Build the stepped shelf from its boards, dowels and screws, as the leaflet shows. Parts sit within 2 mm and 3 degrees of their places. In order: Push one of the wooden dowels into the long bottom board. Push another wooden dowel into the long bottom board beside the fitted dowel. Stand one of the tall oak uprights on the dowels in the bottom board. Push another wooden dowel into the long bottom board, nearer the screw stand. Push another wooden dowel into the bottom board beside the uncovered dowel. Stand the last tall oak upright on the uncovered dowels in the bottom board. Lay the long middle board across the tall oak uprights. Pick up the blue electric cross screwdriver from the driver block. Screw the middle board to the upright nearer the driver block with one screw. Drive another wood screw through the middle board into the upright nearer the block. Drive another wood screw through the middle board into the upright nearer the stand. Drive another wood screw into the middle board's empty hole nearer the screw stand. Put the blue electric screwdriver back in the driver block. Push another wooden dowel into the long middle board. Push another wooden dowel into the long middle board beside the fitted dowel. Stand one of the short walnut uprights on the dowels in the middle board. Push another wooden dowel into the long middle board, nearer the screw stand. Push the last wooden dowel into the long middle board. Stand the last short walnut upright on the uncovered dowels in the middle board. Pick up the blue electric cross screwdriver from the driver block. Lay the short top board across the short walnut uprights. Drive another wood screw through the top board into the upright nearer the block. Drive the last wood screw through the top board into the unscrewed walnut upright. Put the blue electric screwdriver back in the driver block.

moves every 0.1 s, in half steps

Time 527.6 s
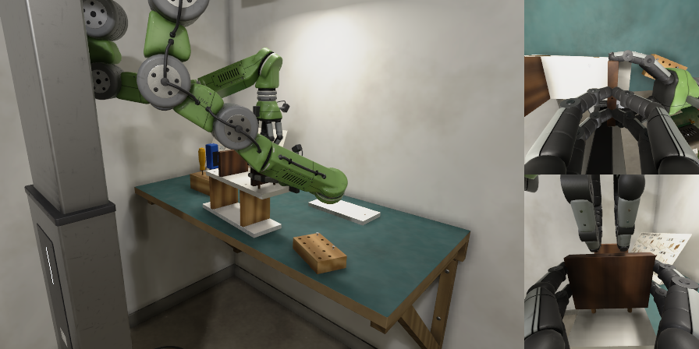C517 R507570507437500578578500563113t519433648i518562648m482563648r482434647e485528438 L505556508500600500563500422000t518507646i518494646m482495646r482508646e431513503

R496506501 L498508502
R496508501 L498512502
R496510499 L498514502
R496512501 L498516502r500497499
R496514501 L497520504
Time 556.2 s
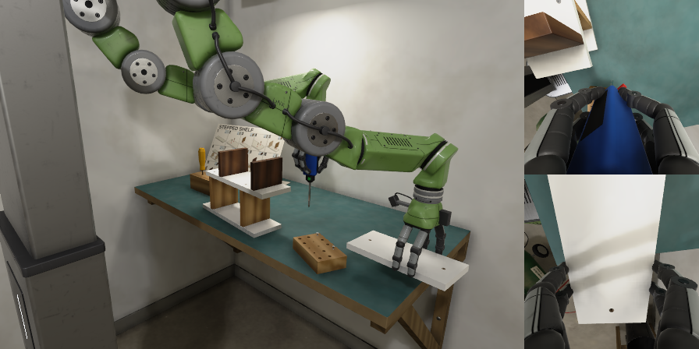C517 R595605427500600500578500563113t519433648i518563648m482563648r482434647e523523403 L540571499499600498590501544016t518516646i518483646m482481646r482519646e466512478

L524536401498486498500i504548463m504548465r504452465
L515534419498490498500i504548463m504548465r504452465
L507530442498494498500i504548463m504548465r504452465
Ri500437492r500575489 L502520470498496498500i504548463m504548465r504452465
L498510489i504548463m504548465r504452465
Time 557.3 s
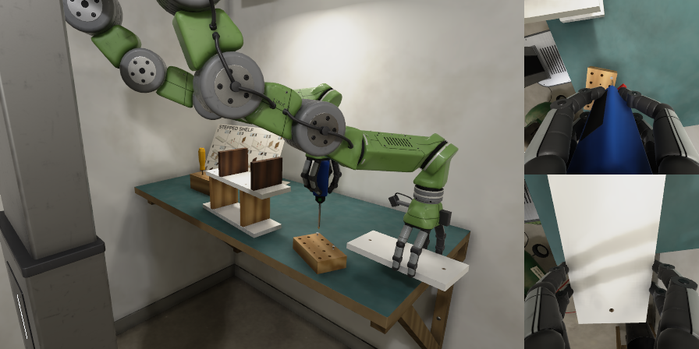C517 R595605427500600500578500563113t519433648i518563648m482563648r482434647e523523403 L544580483500600497586501551016t518516646i518483646m482481646r482519646e468516470

L493494503i504548463m504548465r504452465
L493494505i504548463m504548465r504452465
Li504548463m504548465r504452465
Li504548463m504548465r504452465
Li504548463m504548465r504452465
Li504548463m504548465r504452465
L496498499i504548463m504548465r504452465
L496500497i504548463m504548465r504452465
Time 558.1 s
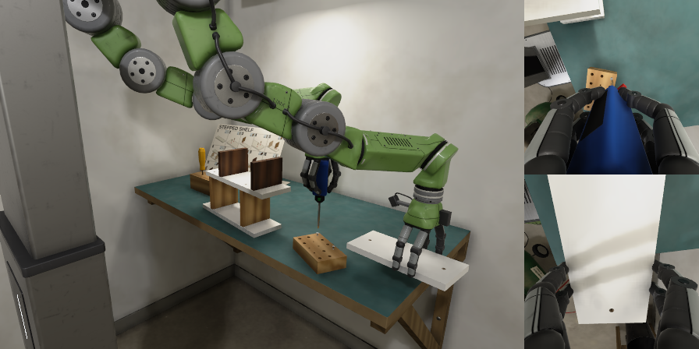C517 R595605427500600500578500563113t519433648i518563648m482563648r482434647e523523403 L544580484500600497586501551016t518516646i518483646m482481646r482519646e468516470

L494506497i504548463m504548465r504452465
Rt500538502r500575488 L494508497i504548463m504548465r504452465
L494512497i504548463m504548465r504452465
L494510497i504548463m504548465r504452465
L494508499i504548463m504548465r504452465
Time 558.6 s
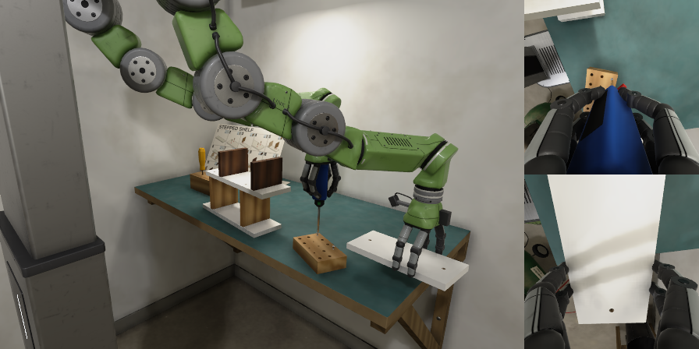C517 R595605427500600500578500563113t519433648i518563648m482563648r482434647e523523403 L544584483500600497586501551016t518516646i518483646m482481646r482519646e468516470

L494504499i504548463m504548465r504452465
L494506499i504548463m504548465r504452465
Li504548463m504548465r504452465
L494504499i504548464m504548466r504452466
Li504548464m504548466r504452466
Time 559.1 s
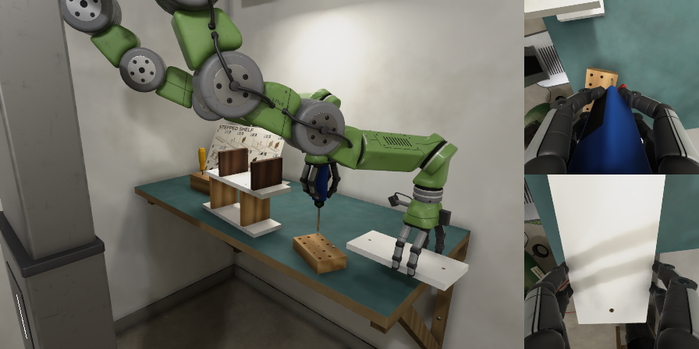C517 R594605427500600500578500563113t519433648i518563648m482563648r482434647e523523403 L544584483500600498586501551016t518516646i518483646m482481646r482519646e468516470

L496498499i504548463m504548465r504452465
Li504548463m504548465r504452465
Li504548463m504548465r504452465
L496496499i504548463m504548465r504452465
Li504548463m504548465r504452465
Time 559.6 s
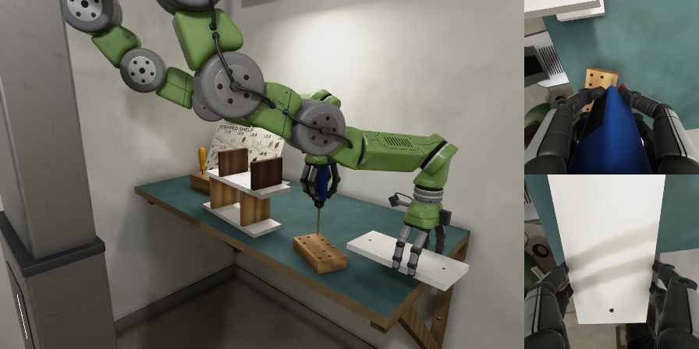C517 R595605427500600500578500563113t519433648i518563648m482563648r482434647e523523403 L544584483500600498586501551016t518516646i518483646m482481646r482519646e467517470

Li504548463m504548465r504452465
Rr500576487 Li504548463m504548465r504452465
R493488505 L496492499i504548463m504548465r504452465
R490476510 L496484499i504548463m504548465r504452465
R483456523 L496470499i504548463m504548465r504452465
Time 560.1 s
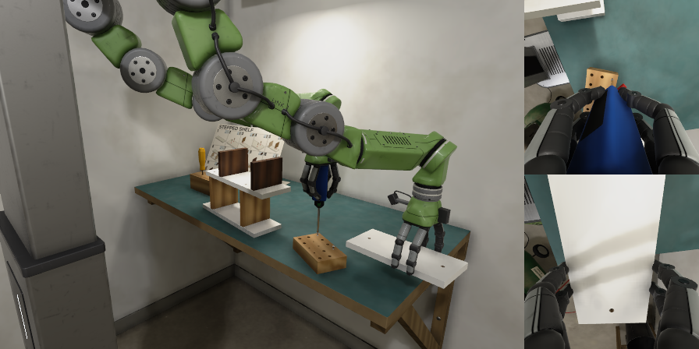C517 R594603429500600500578500563113t519433648i518563648m482563648r482434647e522523404 L544583483500600498586501551016t518516646i518483646m482481646r482519646e467516470

R477438536 L496456499i504548463m505548465r504452465
R471420548 L494448501i504548463m505548465r504452465
R465410557 L495440503i504548463m505548465r504452465
R464402561 L494436511i504548463m505548465r504452465
R466402561 L494428523500502500500i504548463m505548465r505452465
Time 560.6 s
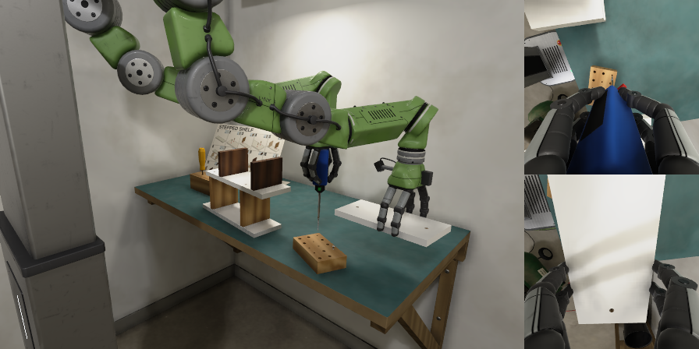C517 R587584441501600500578499563113t519433648i518563648m482563648r482434647e516518407 L544570484500600498586501551016t518516646i518483646m482481646r482519646e467514470

R466402561 L488422545500504500500i504548463m505548465r505452465
R464402561 L484416564502504500500i504548463m505548465r505452465
R464400563 L482410578502506502500i504548463m505548465r505452465
R464402563 L480406584502506502500i504548463m505548465r505452465
R467408557 L480402588500506500500i504548463m505548465r505452465
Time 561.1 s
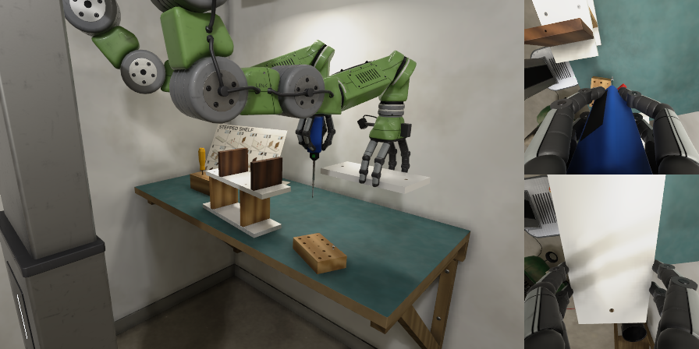C517 R579559457501600500578499563113t519433648i518563648m482563648r482434647e514507414 L541549501500600498588501547016t518516646i518483646m482481646r482519646e469503478

R471418549 L478402587502506500500i504548463m505548465r505452465
R477438536 L478404587502506500500i504548463m505548465r505452465
R483456523 L480404586502506500500i504548463m505548465r505452465
R490476512 L481410580502506500500i504548463m505548465r505452465
L482416574502506498500i504548463m505548465r505452465
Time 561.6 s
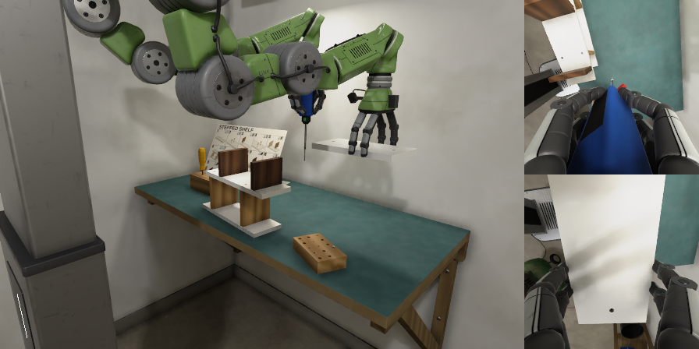C517 R574545466501600500578500563113t519433648i518563648m482563648r482434647e514498419 L536525524500600499591500542016t518516646i518483646m482481646r482519646e470483490

R496494499 L484434556i504548463m505548465r505452465
L487454536500502500500i504548463m505548465r505452465
L491476517i504548463m505548465r505452465
L493488505i504548463m505548465r505452465
Li504548463m505548465r505452465
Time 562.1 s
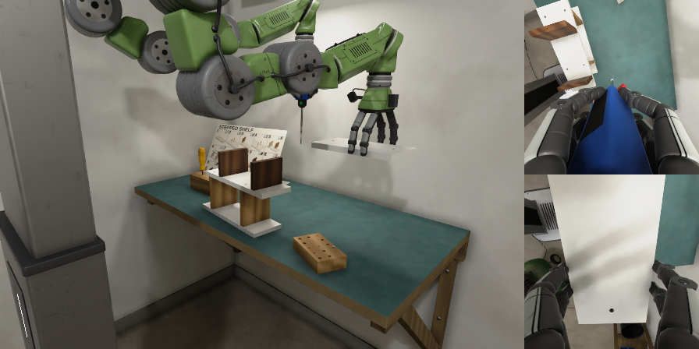C517 R574545466500600500578500563113t519433648i518563648m482563648r482434647e514497419 L535515533500600499592500540016t518516646i518483646m482481646r482519646e470473496

L494496497502500498500i504548463m505548465r505452465
Li504548463m505548465r505452465
Li504548463m505548465r505452465
L496496499500500500500i504548463m505548465r505452465
Li504548463m505548465r505452465
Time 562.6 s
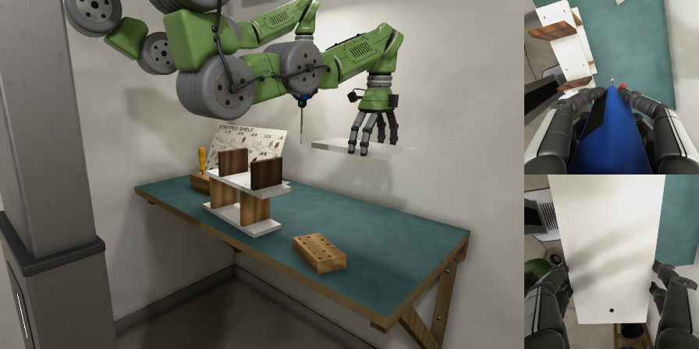C517 R574545466500600500578500563113t519433648i518563648m482563648r482434647e514497419 L535515533500600500592500540016t518516646i518483646m482481646r482519646e470474495

L494496497i504548463m505548465r505452465
Rt500537502i500438492r500577487 Li504548463m505548465r505452465
Lt497468482i505548463m505548465r505452465
Li505548463m505548465r505452465
R494496499 Li505548463m505548465r505452465
Li505548463m505548465r505452465
Li505548463m505548465r505452465 B499501501
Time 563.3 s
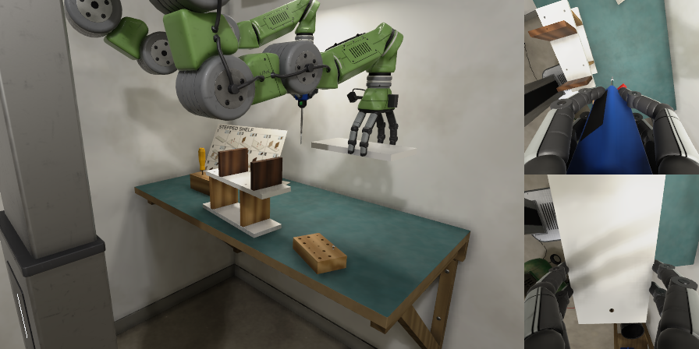C517 R574545466500600500578500563113t518433648i518563648m482563648r482434647e514497419 L535515533500600500592500540016t518516646i518484646m482481646r482519646e470474495

Li505548463m505548465r505452465 B495508503
Li505548463m505548465r505452465 B488520507
Li505548463m505548465r505452465 B481532511
Li504548463m505548465r505452465 B475542516
Li504548463m505548465r505452465 B470549519
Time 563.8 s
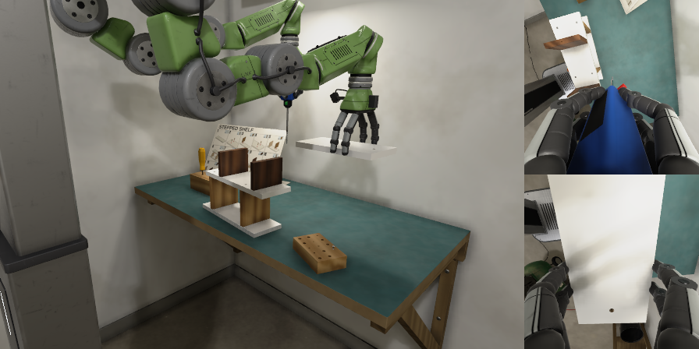C517 R560546474500600500576500565113t518433648i518563648m482563648r482434647e499497425 L519515540500600500590500543016t518516646i518484646m482481646r482519646e453474500

Li504548463m505548465r505452465 B467553520
Li504548463m505548465r505452465 B466554520
Li504548463m505548465r505452465 B468551519
Li504548463m505548465r505452465 B472545517
Li504548463m505548465r505452465 B477537514
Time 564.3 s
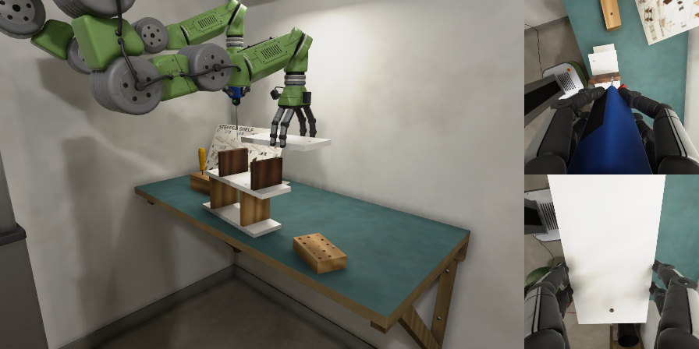C517 R521545491501600500571500570113t518433648i518563648m482563648r482434647e468497437 L475515554501600500587500549016t518516646i518484646m482481646r482519646e416474509

Li504548463m505548465r505452465 B484527511
Li504548463m505548465r505452465 B491514506
Li504548463m505548465r505452465
Li504548463m505548465r505452465
Li504548463m505548465r505452465
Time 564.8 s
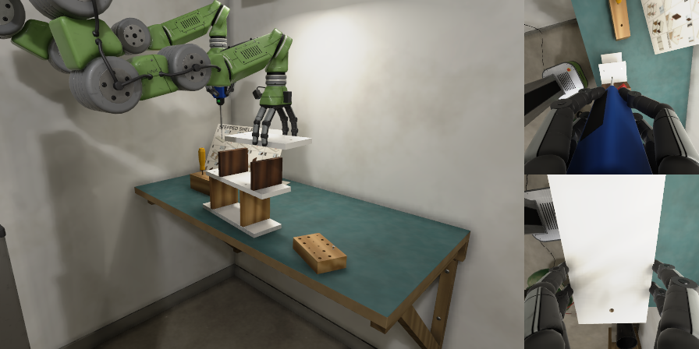C517 R512545495501600500570500572113t518433648i518563648m482563648r482434647e459497440 L465515557500600500586500551016t518516646i518484646m482481646r482519646e406474511

Rt500536502i499438492m499434489r499578486 Li504548463m505548465r505452465
Li504548463m505548465r505452465
Li504548463m505548465r505452465
Li504548463m505548465r505452465
Li504548463m505548465r505452465
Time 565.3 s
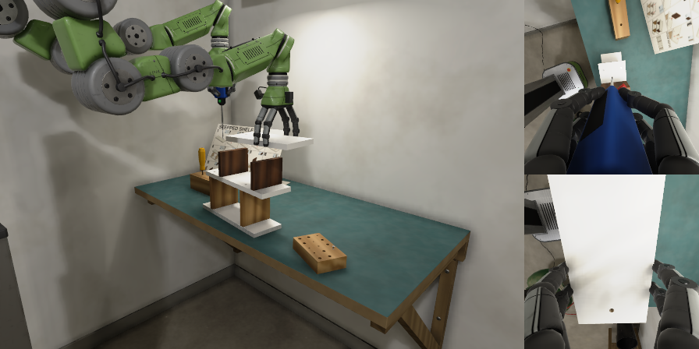C517 R512545495501600500570500572113t518433648i518563648m482563648r482434647e458497440 L465515556500600500586500551016t518516646i518484646m482481646r482519646e405474511

Li504548463m505548465r505452465
R503498496 Li504548463m505548465r505452465
L499498496i504548463m505548465r505452465
R496504497e503506505 L494504497i504548463m505548465r505452465e502506502
R492514499e503518505 L492514497i504548463m505548465r505452465e504518503
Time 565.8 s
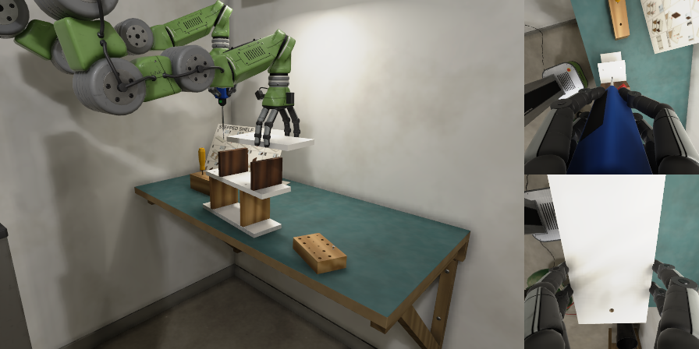C517 R513546494500600500570500572113t518433648i518563648m482563648r482434647e459498440 L466516556500600500586500551016t518516646i518484646m482481646r482519646e405475511

R492520499e503524505 L492520499i504548463m505548465r505452465e503522505
R496510499 L494512499i504548463m505548465r505452465
Li504548463m505548465r505452465
Li504548463m505548465r505452465
L495496495i504548463m505548465r505452465
